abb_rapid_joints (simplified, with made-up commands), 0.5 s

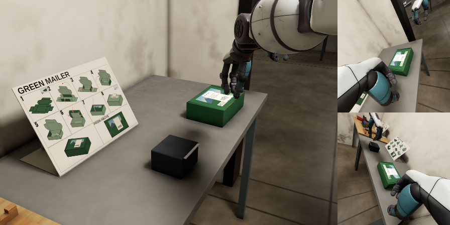R joints 105 75 -74 125 86 -58 5, 612 -258 223, 0 0 -100, 71 71 0, 30, tips 22 33 153, 30 83 155, 6 83 154. L joints 158 66 -137 120 97 -37 3, 644 256 221, 1 1 -100, -70 71 0, 22, tips 21 -37 153, 30 -79 155, 6 -79 154. Torso joints 433. Base. Camera 323 1223 596, 46 -78 -42, -86 -51 0
T_ROB_R: MoveAbsJ [105.1,74.9,-74.3,124.7,86.0,-57.7,5.1], v10, fine, tool0;
T_ROB_R: g_MoveTo 29.9;
T_ROB_R: Set_thumb [21.6,32.9,153.5];
T_ROB_R: Set_index [29.7,82.9,154.5];
T_ROB_R: Set_middle [6.1,83.4,154.3];
T_ROB_L: MoveAbsJ [158.4,65.7,-137.5,120.3,96.8,-37.0,2.5], v10, fine, tool0;
T_ROB_L: g_MoveTo 22.1;
T_ROB_L: Set_thumb [21.2,-36.7,153.2];
T_ROB_L: Set_index [30.2,-79.2,154.7];
T_ROB_L: Set_middle [5.5,-79.3,154.5];
Set_torso [432.5];
Set_base [0.0,0.0,0.0];

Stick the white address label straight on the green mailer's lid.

Stop;
